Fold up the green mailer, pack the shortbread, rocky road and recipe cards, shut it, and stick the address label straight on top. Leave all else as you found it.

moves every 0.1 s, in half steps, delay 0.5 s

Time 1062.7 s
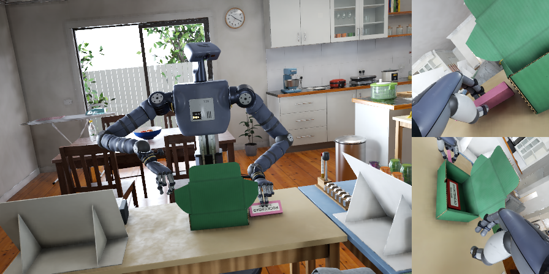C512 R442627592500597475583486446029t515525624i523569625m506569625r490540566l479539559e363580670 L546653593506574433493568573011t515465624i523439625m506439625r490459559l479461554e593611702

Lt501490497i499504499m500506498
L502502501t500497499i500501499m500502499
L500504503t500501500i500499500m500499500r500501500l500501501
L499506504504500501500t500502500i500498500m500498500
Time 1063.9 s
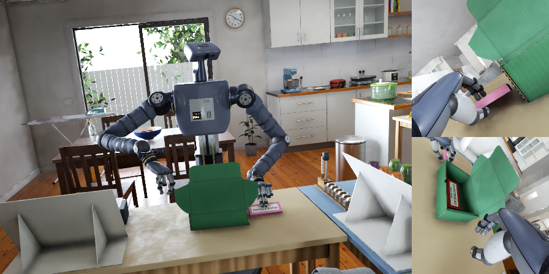C512 R442627592500597475583486446029t515525624i523569625m506569625r490540566l479539559e363580670 L545655596506575434493566574026t515473625i523432625m507433625r490459558l478460553e592611704

L502462491533500503500t500502500l500500502
L506468492529502503500t499490503
L512478492523502503500t499487503l501500502
L515482491522500502500t500490502
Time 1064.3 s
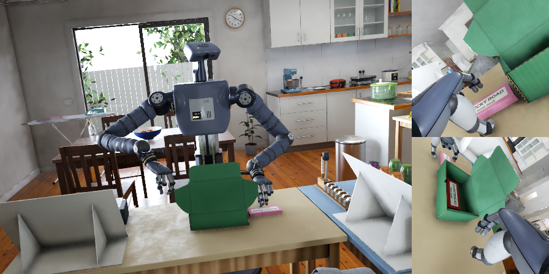C512 R442627592500597475583486446029t515525624i523569625m506569625r490540566l479539559e363580670 L545653598504587451491550586076t515501623i524409625m507411625r490459564l478461557e596608701

L515482491522500502500t500494501
L516482490520500503500
L516482490520500503500
L516484490520500501500
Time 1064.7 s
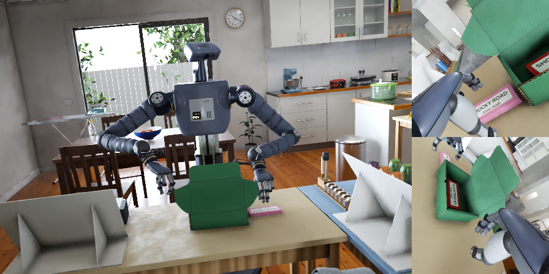C512 R442627592500597475583486446029t515525624i523569625m506569625r490540566l479539559e363580670 L546647598503596472492528596082t515506623i524409625m507408625r490460566l478461559e602603691

L515486491519500502500
L509490495512500502500
hold
hold
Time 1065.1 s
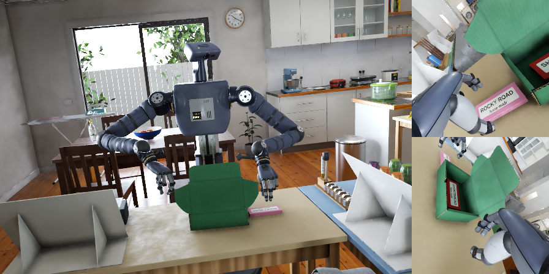C512 R442627592500597475583486446029t515525624i523569625m506569625r490540566l479539559e363580670 L550643596501599489491511599075t515498625i524409625m507408625r490460566l479461560e606598682

hold
L479532494e480520489
L460564486e460540486
L466570488
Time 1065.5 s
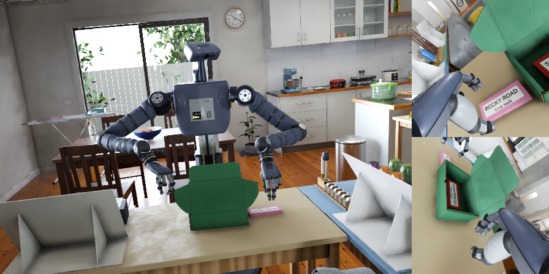C512 R442627592500597475583486446029t515525624i523569625m506569625r490540566l479539559e363580670 L552641595500600498491502600074t515498625i524409625m507408625r490460566l479461560e607596678

L484560495
L496546499
L500532500
L502518501
hold
